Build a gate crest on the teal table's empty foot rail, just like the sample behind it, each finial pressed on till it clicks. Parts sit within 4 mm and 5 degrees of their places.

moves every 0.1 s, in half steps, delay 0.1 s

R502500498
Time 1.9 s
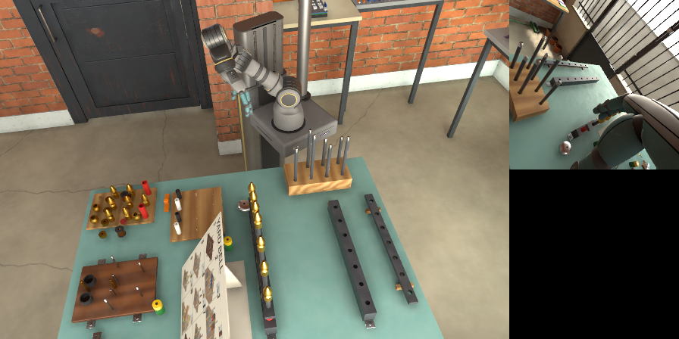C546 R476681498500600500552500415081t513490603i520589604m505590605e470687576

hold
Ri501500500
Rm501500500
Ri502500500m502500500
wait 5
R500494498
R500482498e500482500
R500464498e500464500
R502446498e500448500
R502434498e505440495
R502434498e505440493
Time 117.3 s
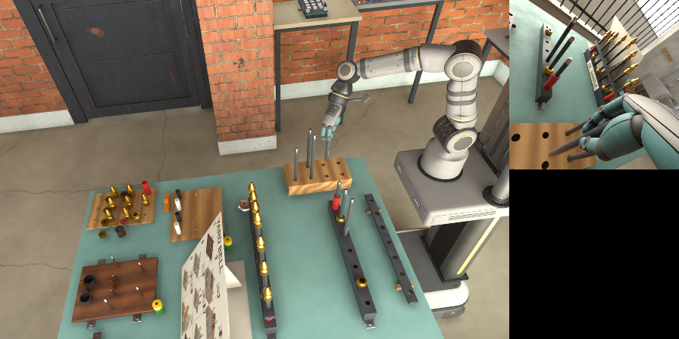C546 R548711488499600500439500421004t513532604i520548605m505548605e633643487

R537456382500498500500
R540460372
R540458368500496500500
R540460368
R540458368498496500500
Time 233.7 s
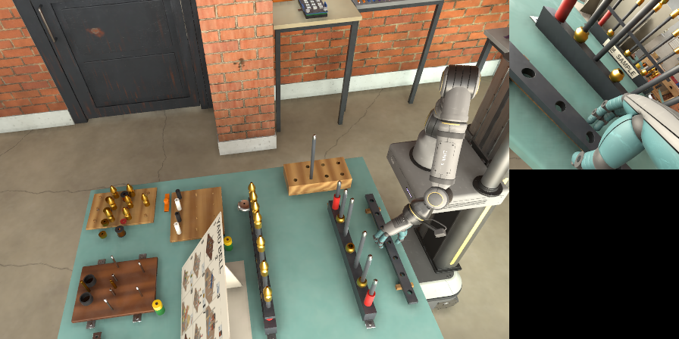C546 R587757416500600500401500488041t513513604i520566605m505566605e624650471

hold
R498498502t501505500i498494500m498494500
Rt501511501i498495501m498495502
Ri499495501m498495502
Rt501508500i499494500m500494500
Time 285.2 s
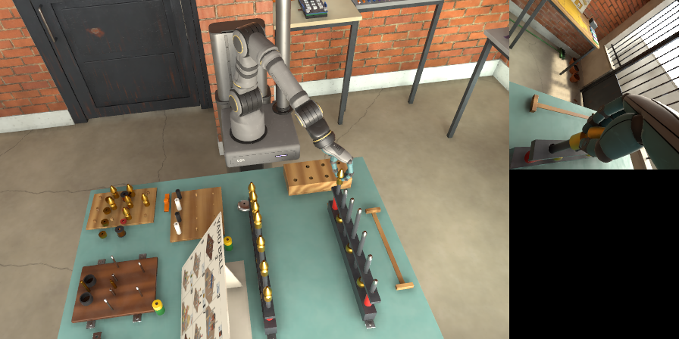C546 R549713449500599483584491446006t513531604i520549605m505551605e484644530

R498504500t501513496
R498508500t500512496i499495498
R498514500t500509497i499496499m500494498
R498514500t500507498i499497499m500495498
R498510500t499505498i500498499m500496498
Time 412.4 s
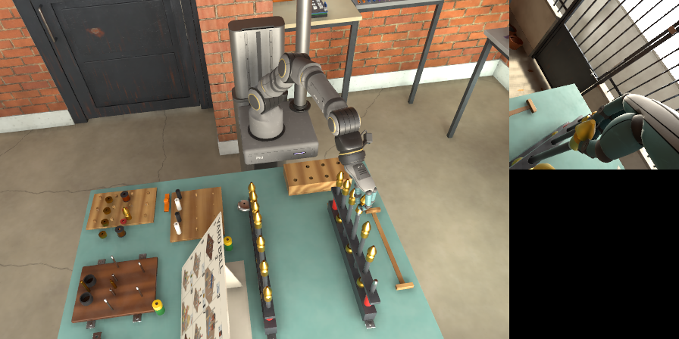C546 R554694407499600491535492407008t512528605i520550606m505547605e518658509

R493500495515524478500
R492498497513520482500
R494500499510516485500
R496500499505510491500
R496500499503506494500
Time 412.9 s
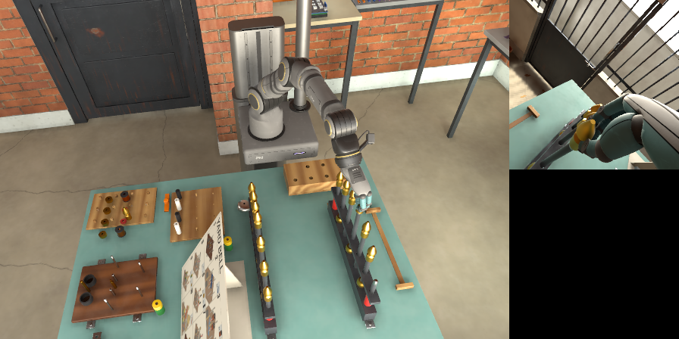C546 R554695407511599499520496402008t512528605i520550606m505547605e518660507

hold
hold
hold
R498500500500502498500
R496500499503504496500
R496500499505508491500
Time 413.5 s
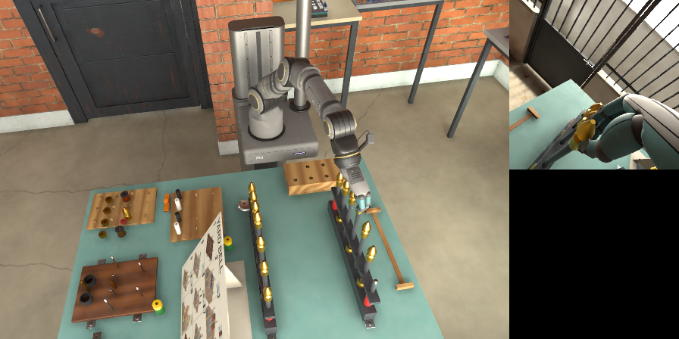C546 R553695407513599499518497402008t512528605i520550606m505547605e517659507

R494502499508512489500
R494504499508516485500
R492506499508516483500
R492504499508516483500
R492504499506514483500
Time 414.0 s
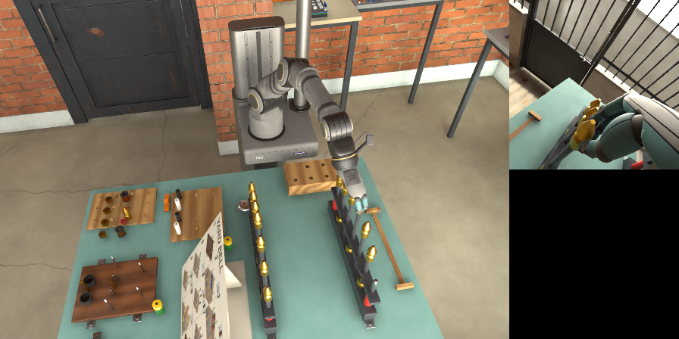C546 R553696407523597503508501400008t512528605i520550606m505547605e517659506

R494502499506512487500
R496502499503510490500
R496502499
hold
hold
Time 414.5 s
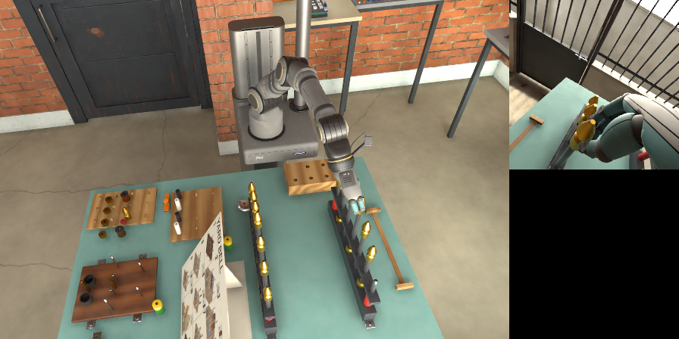C546 R552696407529596504502503400008t512528605i520550606m505547605e516659507

hold
Rt501501500i500499500
Rt500501500i500499500
Rt500499500i500501500m500501500
Rt500498500i500502500m500502500
Rt500497500i500503500m500503500
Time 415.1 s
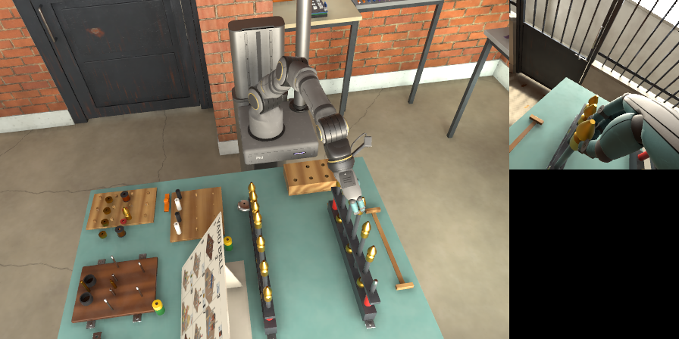C546 R552696407529596504502503400010t512527605i520551606m505548605e516659507

Rt500497500i500503500m500504500
Rt500492499i500508499m500509500
Rt501491499i500510499m500512500
Ri500508499m500509500
Ri500504500
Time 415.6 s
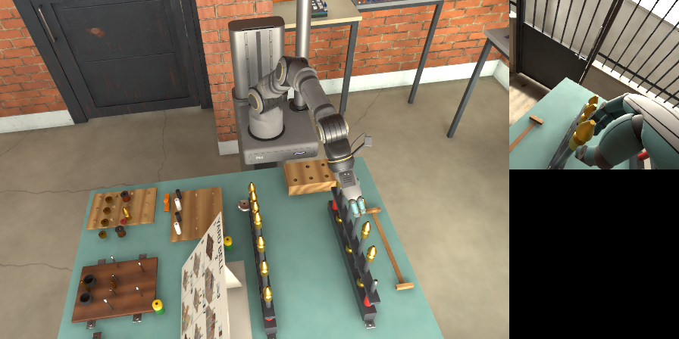C546 R552696407529596504502503400030t513518604i520561605m505561605e516659507

hold
hold
R500500500500498502500
R500500500497496506500t500500501
R504498503494490513500
R506498503489486521500
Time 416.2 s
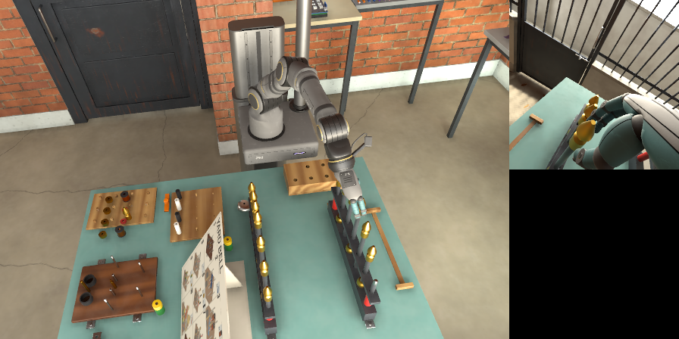C546 R552696407526596503504502400033t513517605i521563605m505562605e516659507

R508498503486480530500
R510498501483476534500
R510498501483474536500
R510498503483476536500
R508500503485478532500
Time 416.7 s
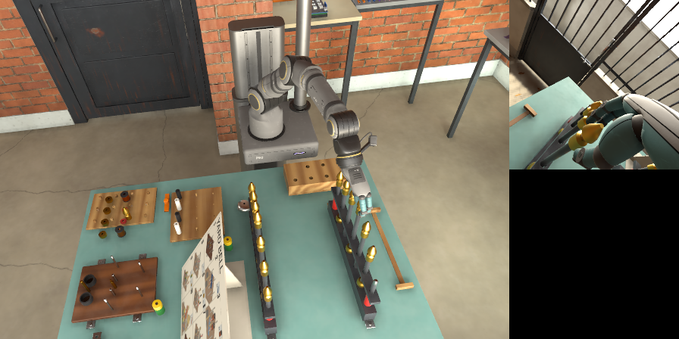C546 R554696407504600495521494402033t513517605i521563605m505562605e519659509

R506500503489484525500
R504500501492490515500
hold
hold
hold
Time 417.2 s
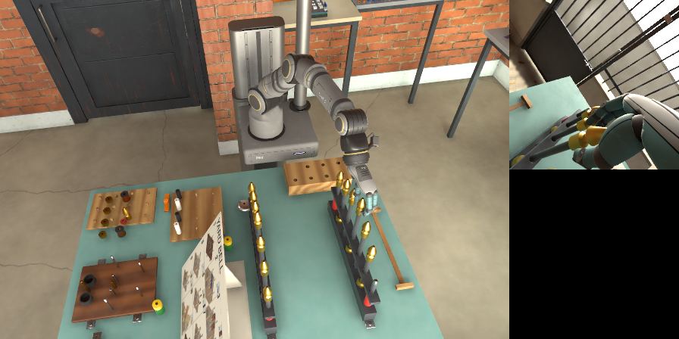C546 R555696407492599488529491405033t513517605i521563605m505562605e521659510

Rt500504500i499497500m500497500
R496500497t500509500i499491500m500492500
Rt500511500i500488500m500488500
Rt500505499i500498500m500498500
Ri500498500m500499500
Rt500501500i500499500m500499500
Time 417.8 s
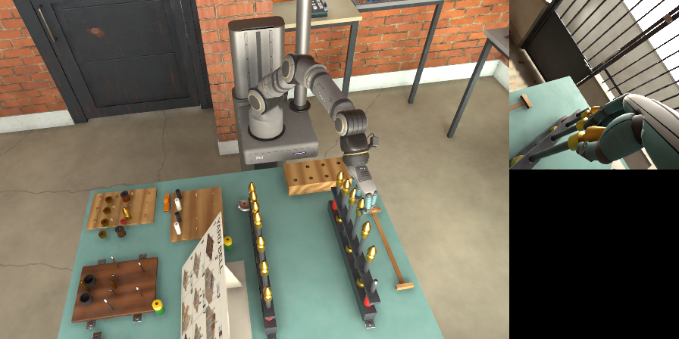C546 R554696407493599489529491405015t513526604i520554606m505554605e521659510

Rt500505499i500495499m500496499
Rt500501500i500497500m500498500
Ri500499500
Rt500504499i499498499m500498499
Rt501509497i499495498m500496498
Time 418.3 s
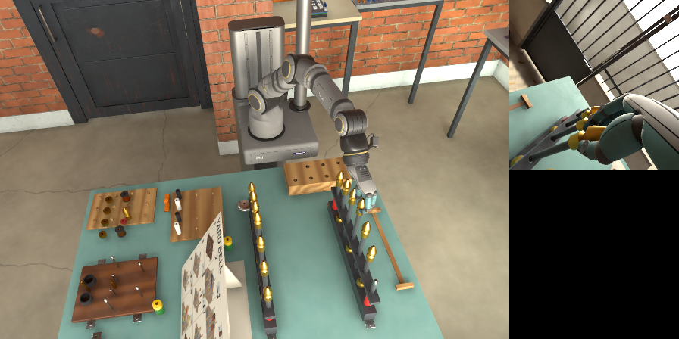C546 R555696407493599489529491405012t513527604i520551605m505552605e521659510

Rt501510497m500495498
hold
hold
R498504500t502518493i499491497m499491496
R498510502t504530484i497484493m499485492
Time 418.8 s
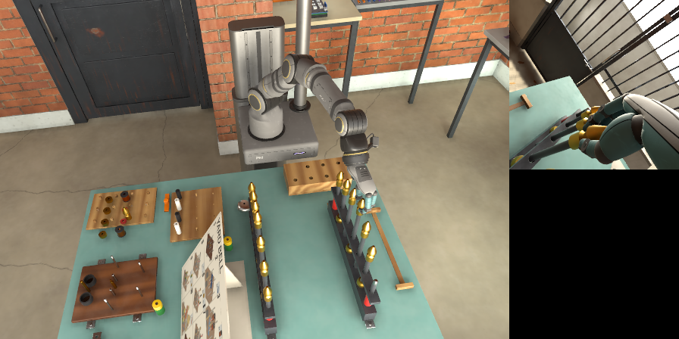C546 R554696407493599489529491405008t513530603i520550605m506551605e521659510

R498522502t504533481i497482492m499483490
R497534504t504530483i497483493m498483491
R498538502500500500500t504529484m498484492
R498540502t505527485i499484493m502488494
R498540500t504522489i498484494m502495498
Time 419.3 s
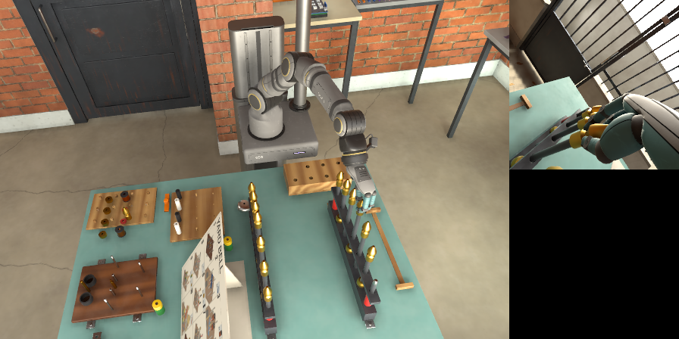C546 R554698408494599486529489405000t513535602i520552605m503543601e521658511

R498538498t502517492i498486495m501498499
R499532496506500501500t501514494i498488496m500499500
R501522496t500511496i497490497m500500501
R501506496t500510496m500500501
R501490496t500511496i497489497
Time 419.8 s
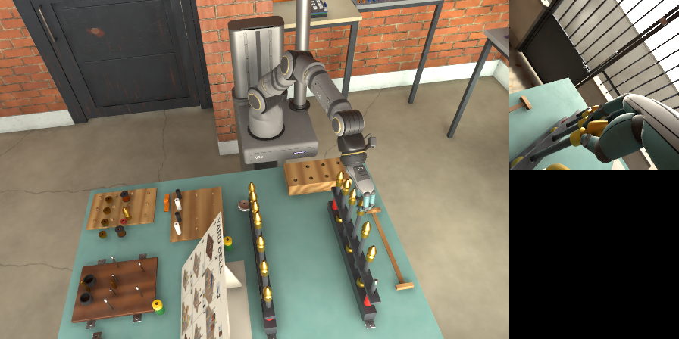C546 R554698408495599486529488405001t515535602i521553605m505544601e520658511

R499482496t500512495m500499500
R498476498
R496478499t500510496i497490497m500499499
R498486502t500511496
R498492500t499510496
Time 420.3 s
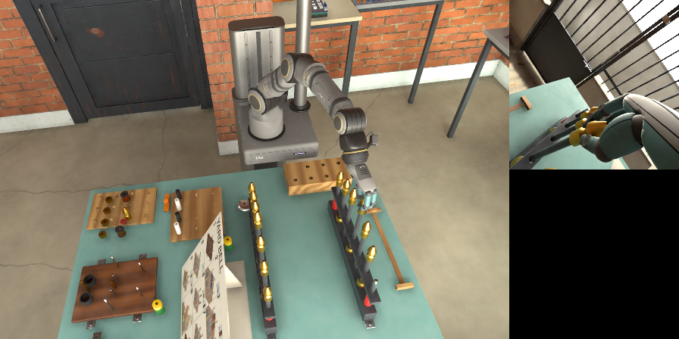C546 R554695407494599488529490405002t515534602i521553605m504545603e520658510

Rt499509496
Ri498491497
Rt499508497m501499499
Rt500511495i498490497m501498498
R496502501t500513494i497489497m500497498
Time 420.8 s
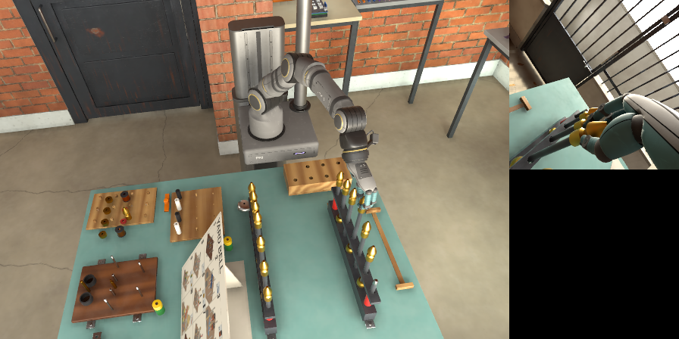C546 R554694407494599488529490405002t515534602i521553605m505545603e520658510

R494508503t500514494m500496498
R494514503t500515493i497488496m500495497
R494516503
R494512501t500513494m500497498
Rt500513495i497489497
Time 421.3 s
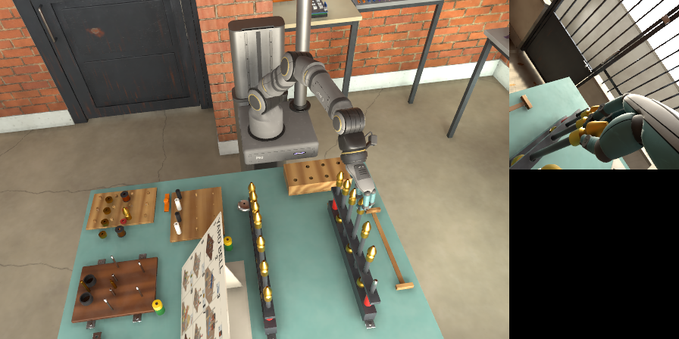C546 R554697408494599488529490405002t515534602i521553605m505545603e520657511

Rt500512495i497490497
Rt500511495m500498498
Rt499509496i498491497
R498500500t499506498i498493498m500499499
Rt500502500i499498500m500499500
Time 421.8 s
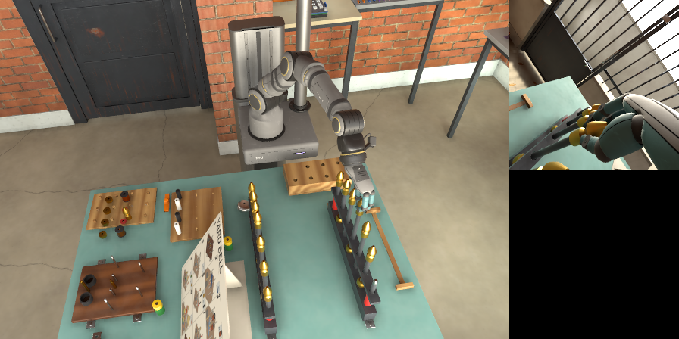C546 R554697408494599488529490405002t515534602i521553605m504545603e520657511

Rt501500500i500501500m500501500
Rt500499500i500501500
Rt500498500i500502500m500502500
Rt500497500i500502500m500503500
Rt499493500i499505499m500508500
Rt499485501i499510499m501515501
Rt498487502i499507500m501513502
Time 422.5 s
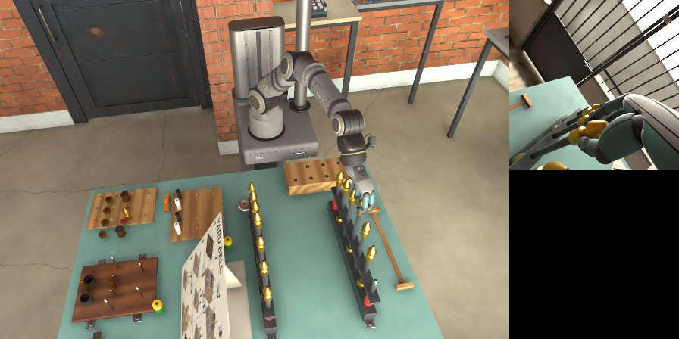C546 R554697408494599488529490405015t514528603i521559605m504552603e520657511

Ri499502500
Rm500502501
Ri500498500
R498496500
R498484500
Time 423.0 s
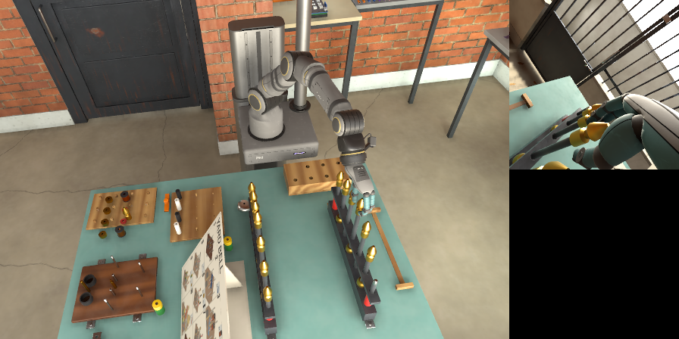C546 R554697408493599488529490405033t513517605i520562605m505562605e520657511

R498466500
R496436499
R492414501
R477414505500502500500
R458432508500506500500
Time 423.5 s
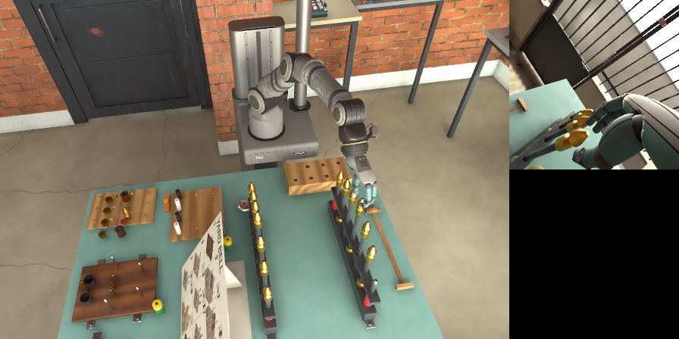C546 R553685408493599488529490405033t513517605i520562605m505562605e519658510

R433460515500510500500
R410484520500516500500
R390498525500518500500
R375504529502522500500
R366504532502522500500
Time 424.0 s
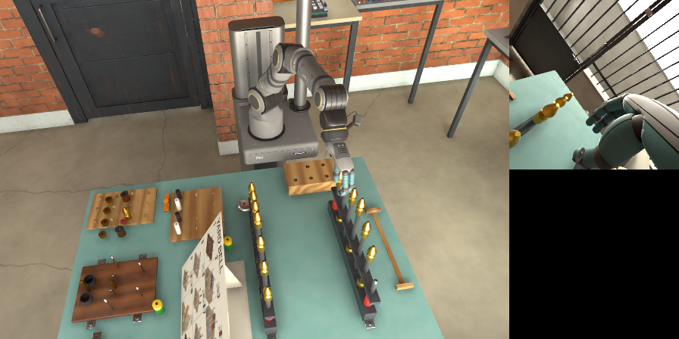C546 R535681412492599488518490402033t513517605i520562605m505562605e512651518

R362506531502522500500
R362506531500522500500
R362506531500524500500
R365510530502524502500
R367516530502522502500
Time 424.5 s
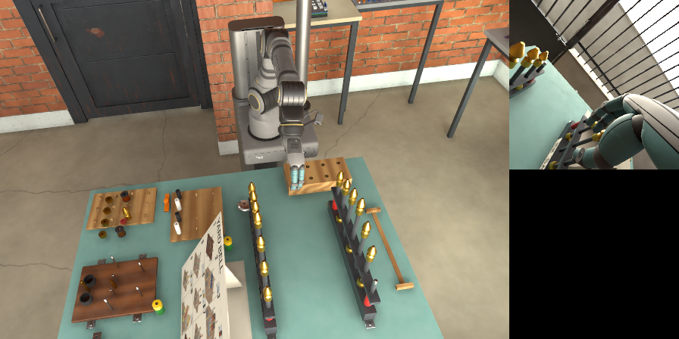C546 R506682419491599490502490400033t513517605i520562605m505562605e502645528

R369526528502522502500
R371536529500522500500
R373544529500522500500
R375552529500520500500
R375556529502520500500
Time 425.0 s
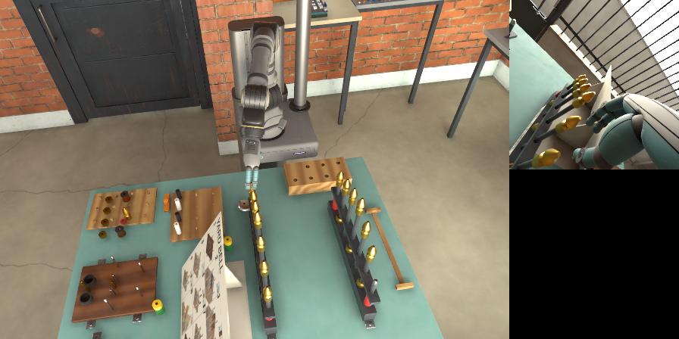C546 R479689425489599492487491401033t513517605i520562605m505562605e495643533

R377558527502520500500
R377558527500522500500
R377558527500522502500
R375558527500522502500e502504472
R375560527502520502500e504508460
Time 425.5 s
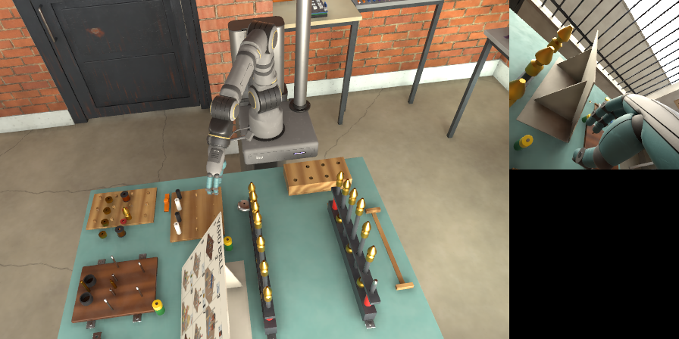C546 R453702432488599494472491404033t513517605i520562605m505562605e494644531

R375558527500520500500
R377560527500520500500
R377558527500522500500
R377558527500522502500
R375558527500522502500
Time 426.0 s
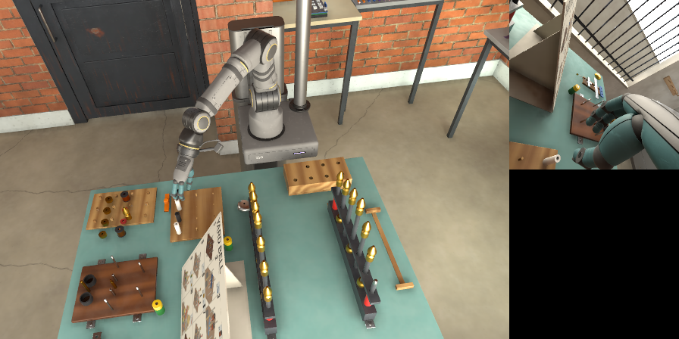C546 R428714437487599497458491410033t513517605i520562605m505562605e491647521

R375558527500520502500
R375558527500520500500
R377558529500520500500
R377560529500520500500
R379558528500520502500
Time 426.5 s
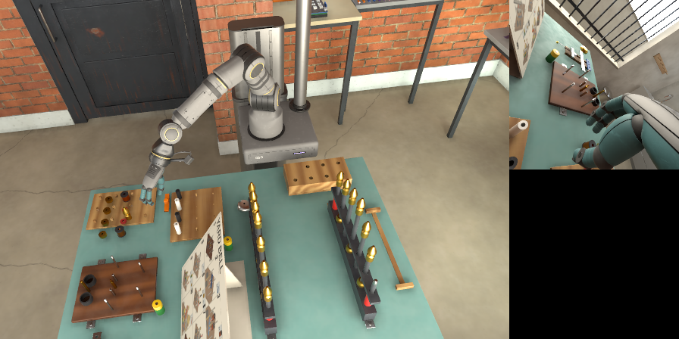C546 R402726444487599499445492417033t513517605i520562605m505562605e479654510

R379558528500520502500
R385554527500520502500
R398548524500518502500
R417540519500514502500
R440528512500510500500
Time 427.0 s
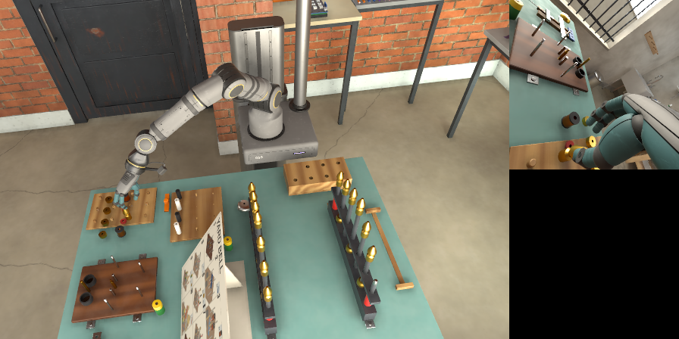C546 R379738449486599501435491425033t513517605i520562605m505562605e465665504

R460518509500508500500
hold
R492504503
hold
hold
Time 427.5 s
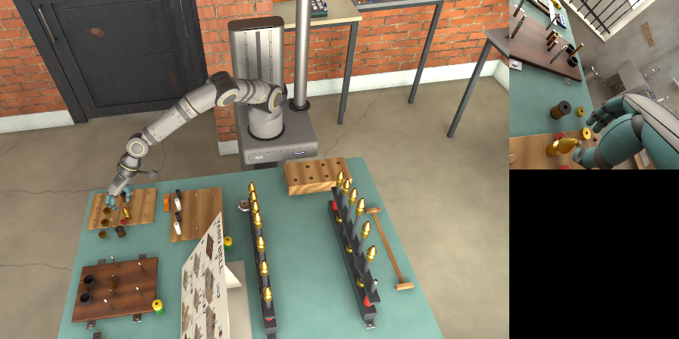C546 R373740450486599501432491427033t513517605i520562605m505562605e462669503

hold
hold
hold
R502498498
R504498499
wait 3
R500512498
R500526498
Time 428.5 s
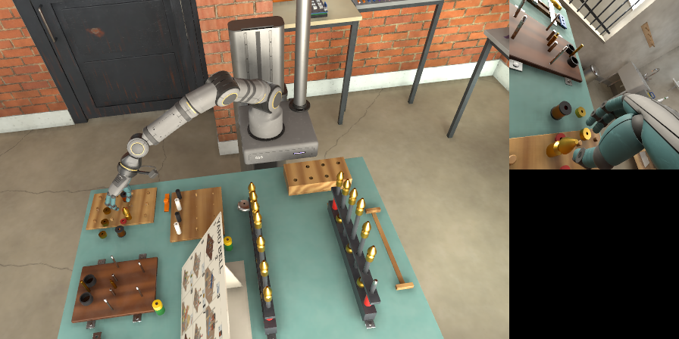C546 R374740450486599501432491427033t513517605i520562605m505562605e462669503

R500550500e489516494
R500566500e482522496
R502566500e482522498
R502552500e484516500
R502530500498500502500e490508501
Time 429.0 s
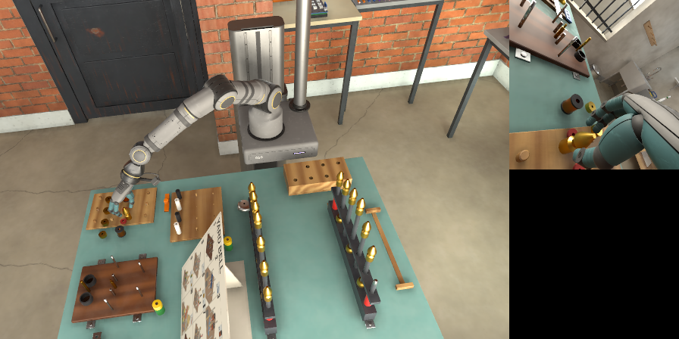C546 R374751450486599501432492427033t513517605i520562605m505562605e459673502

hold
hold
hold
hold
Rt500507500i500495500m500495500
Rt500512500i500489500m500489500
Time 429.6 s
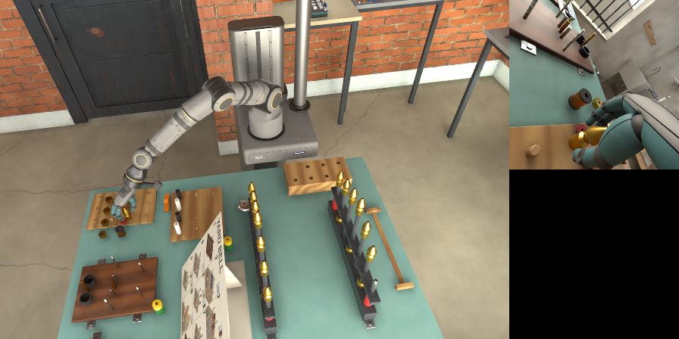C546 R374754450485599500432490427032t513517605i520562605m505562605e458673502

Rt500509500i500489500m500489500
Rt500505498i499498499m500498499
Rt500510497i499497499m500496498
Rt501512496i499496499m500495498
R500490498m500495499
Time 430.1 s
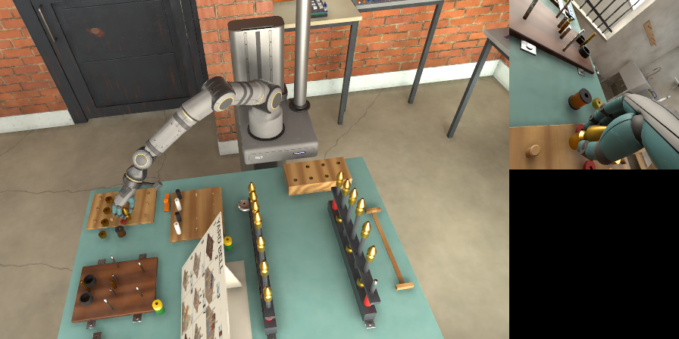C546 R374753450485599500432490427009t513530603i519552605m505552604e458673502

R500476498t501508498
R500450498
R500422498
R500408498i500496499
R500414500
